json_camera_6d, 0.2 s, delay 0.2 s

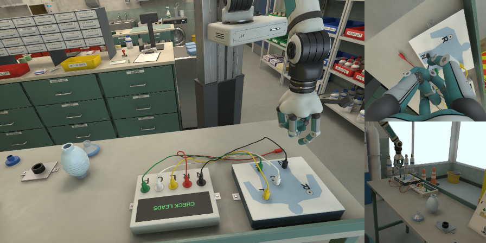R 331 45 585, 15 86 49, -97 23 -10, 24, tips 0 32 91, 20 -6 146, -3 -11 124, 8 -14 107, -19 -6 147. Base. Camera 1381, -10 -83 -54
{"arm": {"position": [0.331, 0.045, 0.585], "rotation": [0.197, 0.456, -0.868, -0.969, 0.227, -0.101], "gripper": 0.024, "thumb": [0.000, 0.032, 0.091], "index": [0.020, -0.006, 0.146], "middle": [-0.003, -0.011, 0.124], "ring": [0.008, -0.014, 0.107], "little": [-0.019, -0.006, 0.147]}, "base": [0.000, 0.000, 0.000]}

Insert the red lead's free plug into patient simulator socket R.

{"arm": {"position": [0.314, 0.023, 0.652], "rotation": [0.184, 0.489, -0.853, -0.877, 0.474, 0.083], "gripper": 0.029, "thumb": [0.000, 0.028, 0.100], "index": [0.020, -0.006, 0.146], "middle": [-0.011, -0.016, 0.112], "ring": [0.012, -0.017, 0.093], "little": [-0.019, -0.007, 0.147]}, "base": [0.000, 0.000, 0.000]}
